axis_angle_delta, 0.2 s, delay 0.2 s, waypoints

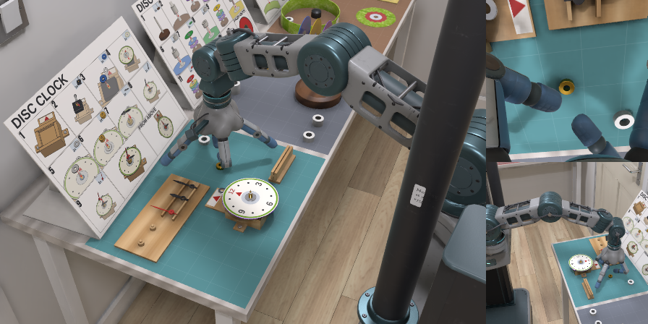R 214 659 31, 0 0 -100, 70 72 0, 21, tips 0 -20 128, 124 0 138, 0 20 127, -124 0 138. Base. Camera -579 80 920, 62 40 -68, 54 -84 -1

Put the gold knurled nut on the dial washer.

position: -0.1 0.0 -2.5; rotation: 0.56 0.05 0.83 1.0; gripper: 2.1; thumb: 0.0 0.0 0.0; index: 0.0 0.0 0.0; middle: 0.0 0.0 0.0; ring: 0.0 0.0 0.0
base: 0.0 0.0 0.0
